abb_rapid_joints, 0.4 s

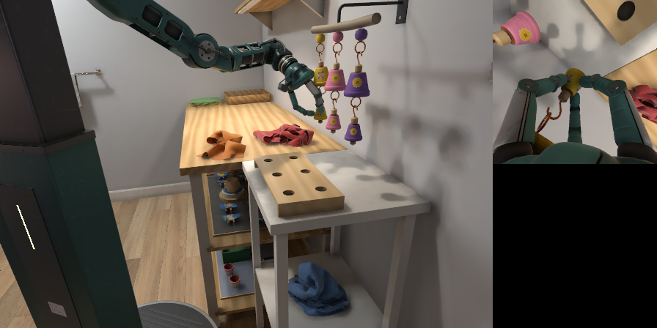R joints 35 49 45 -61 -90 -65, 482 -468 186, 5 -51 -86, 79 54 -27, 26, tips 0 -23 153, 15 8 150, -21 12 153. Torso joints 745. Base. Camera -491 -588 386, 87 33 -36, 34 -94 -6
MoveAbsJ [35.0,48.9,45.2,-60.9,-89.7,-65.3], vmax, fine, tool0;
g_MoveTo 26.2;
Set_thumb [0.0,-23.4,152.5];
Set_index [14.7,8.5,149.9];
Set_middle [-20.7,11.9,152.5];
Set_torso [745.5];
Set_base [0.0,0.0,0.0];

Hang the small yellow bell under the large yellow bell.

g_MoveTo 32.1;
Set_thumb [0.0,-26.0,151.9];
Set_index [17.8,10.5,149.9];
Set_middle [-23.1,13.2,151.6];
